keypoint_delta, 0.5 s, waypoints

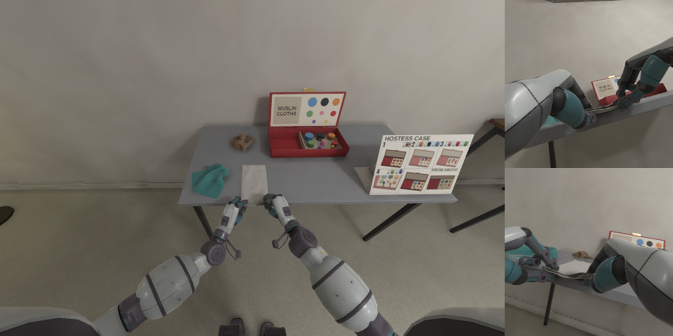R 67 720 422, -47 67 58, 0 -65 76, 0, tips 22 55 152, 24 76 154, 9 55 85. L -38 719 420, 46 44 77, 1 87 -50, 0, tips 23 -43 155, 26 -64 155, 8 -54 87. Base. Head 0 48. Camera 732, 0 74 67, 100 0 0

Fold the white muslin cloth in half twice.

R500501501500503497500497504t500504499i501495499m500500500 L500497498500500500500500500t500486496i501510496m500500498 B500500500 E500500
